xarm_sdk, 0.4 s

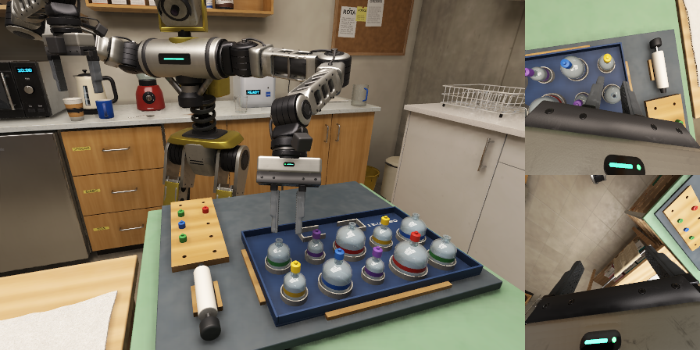R 393 -90 1130, 0 0 -100, 0 100 0, 110. L 531 490 928, 49 12 -86, 23 -97 -1, 30. Base. Camera 956 593 1207, -87 -30 -38, -33 94 0
right.set_servo_cartesian([393.3, -90.1, 1129.8, 180.0, 0.0, 179.9])
right.set_gripper_position(850)
left.set_servo_cartesian([530.8, 490.3, 928.3, -179.6, -30.3, 13.1])
left.set_gripper_position(233)
base.move(0.0, 0.0, 0.0)

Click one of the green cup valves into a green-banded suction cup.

right.set_servo_cartesian([393.2, -89.9, 1129.9, 180.0, 0.0, 179.9])
left.set_servo_cartesian([526.7, 396.8, 910.1, -179.9, -30.3, 9.6])
base.move(0.1, 0.1, 0.0)
